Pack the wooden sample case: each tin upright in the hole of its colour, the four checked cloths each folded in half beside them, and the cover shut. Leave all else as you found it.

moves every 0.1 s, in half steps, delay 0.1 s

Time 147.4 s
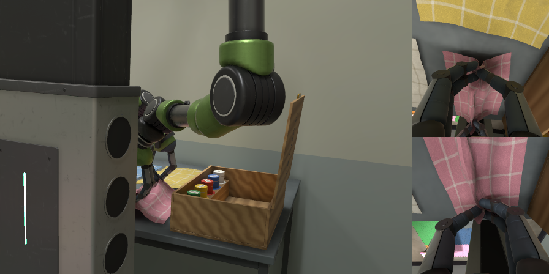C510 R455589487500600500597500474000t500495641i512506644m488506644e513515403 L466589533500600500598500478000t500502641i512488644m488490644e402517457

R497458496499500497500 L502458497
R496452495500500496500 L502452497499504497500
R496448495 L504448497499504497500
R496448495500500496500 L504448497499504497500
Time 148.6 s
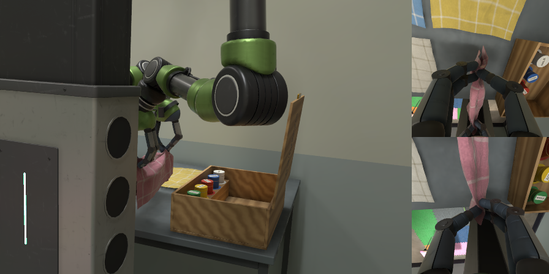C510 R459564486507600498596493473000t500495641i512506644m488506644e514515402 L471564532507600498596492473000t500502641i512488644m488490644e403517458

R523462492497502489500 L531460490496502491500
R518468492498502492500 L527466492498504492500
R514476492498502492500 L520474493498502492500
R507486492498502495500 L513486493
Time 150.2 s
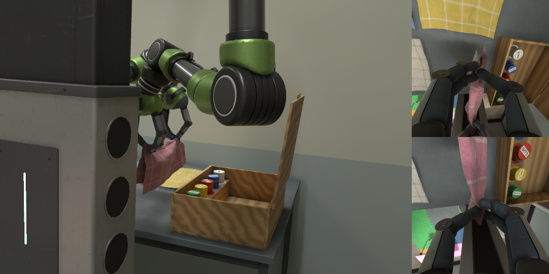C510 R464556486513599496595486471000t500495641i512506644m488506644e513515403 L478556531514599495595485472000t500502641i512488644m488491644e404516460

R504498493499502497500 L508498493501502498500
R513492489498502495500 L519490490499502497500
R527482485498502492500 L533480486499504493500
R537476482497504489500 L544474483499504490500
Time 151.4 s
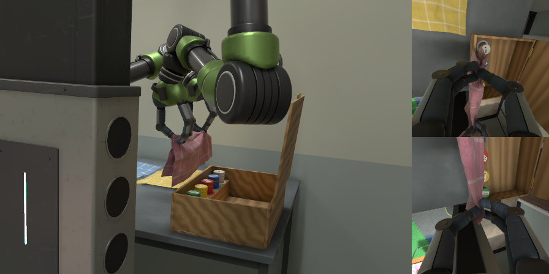C510 R486548479526596491591473469000t500495641i512506644m488506644e514513393 L501548524526596492591473469000t500502641i512488644m488491644e410516465

R558504473498500492500 L565502474498500492500
R558504473498500492500 L563504473
R558504473498500492500 L563502473498500492500
R557506475498500492500 L564502476
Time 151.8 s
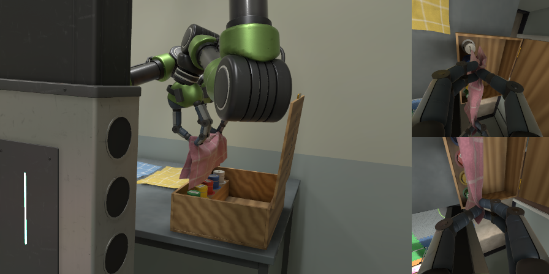C510 R497547475529595490590469469000t500495641i512506644m488506644e512511386 L512548520529595490590469469000t500502641i512488644m488491644e413515467

R557506475498500492500 L563504473498500492500
R557506475498500492500 L565504474
R558508473498500492500 L563506473498500492500
R558512473498500492500 L562508475
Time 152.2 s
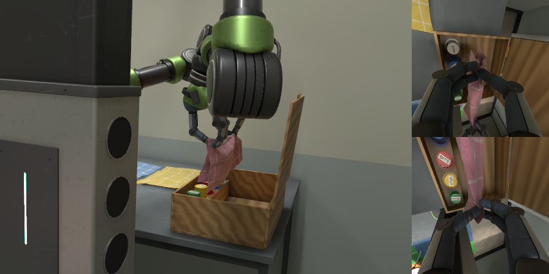C510 R507548471533594489589465470000t500495641i512506644m488506644e507509381 L523548516533594489589465470000t500502641i512489644m488491644e418514469

R557516475498500492500 L562512475498500492500
R557520475498500492500 L560518474
R557524476498500492500 L560522474499500493500
R557528476498500492500 L557526475499500493500
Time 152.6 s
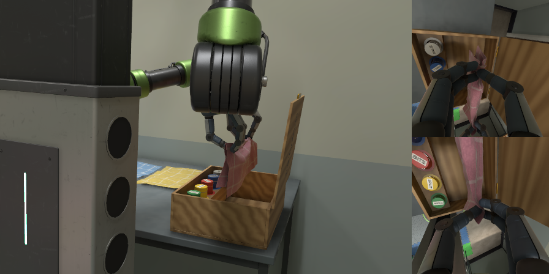C510 R518550468537592487587461470000t500495641i512506644m488506644e500508378 L533550513536592488587462470000t500502641i512489644m488491644e423513471

R555532475 L557530476498500492500
R552536476498500495500 L557532476
R551540478499500493500 L552538476498500495500
R546546480499500493500 L548540479498500495500
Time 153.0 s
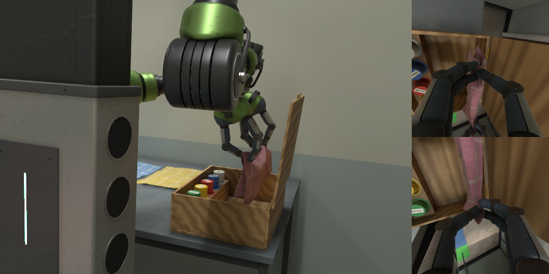C510 R528555464540591486586458471000t500495641i512506644m488506644e493507377 L543555509540591487586458470000t500502641i512489644m488491644e428511472

R537554482498500495500 L536550481
R527560485 L527554485
R517556489 L516554488
R509546491 L508542490
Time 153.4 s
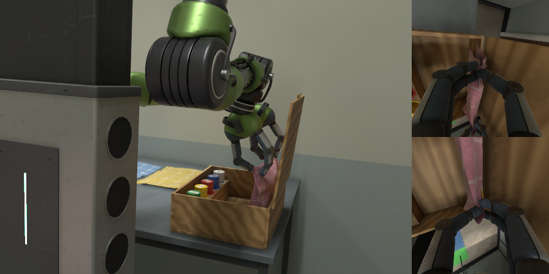C510 R533563462541590485585456471000t500495641i512506644m488506644e488507379 L549564507541590486585457471000t500502641i512489644m488491644e433510473

R503530495 L502526492
R498518495 L498514495i500515494
hold
hold
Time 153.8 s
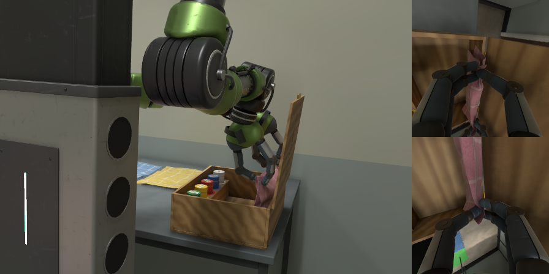C510 R534567462542590486585456471000t500495641i512506644m488506644e488507379 L550567507541590486585457471000t500502641i512489644m488491644e433509473

Lm500512495
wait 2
R497504496 Lt500485492
R499504497 L495498497
hold
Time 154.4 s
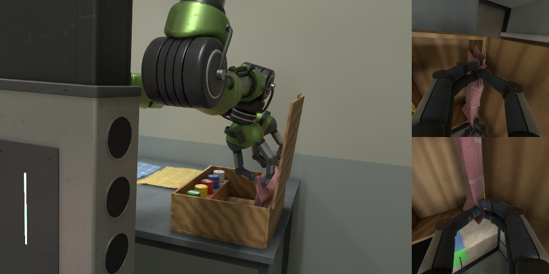C510 R534567462542590486585456471000t500495641i512506644m488506644e488507379 L550567507541590486585457471000t500502641i512489645m488491644e434509473

L495498497m500513495
Lt500485491
hold
Li500516494m500513494
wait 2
Lt500484491i500516493
R497508496 L497504496
R497514496 L497508496
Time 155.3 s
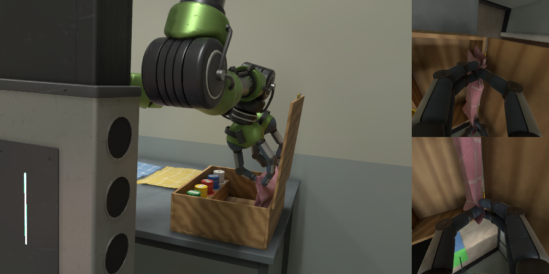C510 R534567462542590486585456471000t500495641i512506644m488506644e488507379 L550567507541590486585457471000t500503642i512489645m488491644e433509473

R496522495 L496516495
R493528496502500501500 L493522496
R489532499503500504500 L489528499501500503500
R484534500503500506500 L484530500501500507500
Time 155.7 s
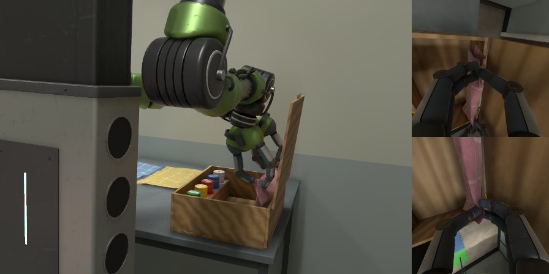C510 R534570462541590486585456471000t500495641i512506644m488506644e488507379 L549570507541590486585457471000t500503642i512489645m488491644e434509474

R480534503503500511500 L481528501503500511500
R477532504505500512500 L478528502505500512500
R477532504505500512500 L477526504505500512500
R477530504505500512500 L476526503505500512500
